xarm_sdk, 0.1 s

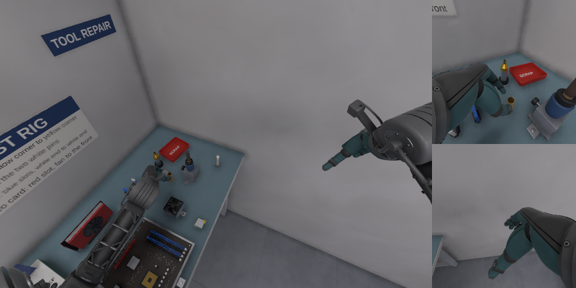R 638 -37 1162, -1 29 -96, 96 -26 -9, 96, tips 15 -12 123, 21 106 124, 4 106 125, -13 107 122. L 425 465 868, 57 -5 -82, -8 -100 0, 17, tips 15 -25 124, 15 -69 126, 6 -44 73, -10 -40 66. Base. Camera 223 47 1526, 53 40 -75, 60 -80 0
right.set_servo_cartesian([637.6, -37.5, 1161.9, -174.4, -16.1, 73.0])
right.set_gripper_position(850)
right.move_thumb(14.9, -12.0, 123.1)
right.move_index(21.1, 105.7, 124.2)
right.move_middle(3.9, 106.3, 125.3)
right.move_ring(-12.5, 106.7, 121.6)
left.set_servo_cartesian([425.1, 465.1, 867.9, -179.9, -34.8, -4.7])
left.set_gripper_position(148)
left.move_thumb(14.9, -24.9, 124.5)
left.move_index(15.2, -69.3, 125.8)
left.move_middle(6.3, -43.9, 73.3)
left.move_ring(-10.0, -40.5, 65.7)
base.move(0.0, 0.0, 0.0)

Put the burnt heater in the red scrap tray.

right.set_servo_cartesian([638.0, -37.6, 1162.1, -174.4, -16.1, 73.0])
left.set_servo_cartesian([430.3, 456.3, 901.9, -179.9, -34.8, -5.7])
left.set_gripper_position(140)
left.move_thumb(14.8, -25.6, 124.5)
left.move_index(15.1, -68.4, 125.8)
left.move_middle(6.5, -43.7, 74.1)
left.move_ring(-10.0, -40.5, 65.8)
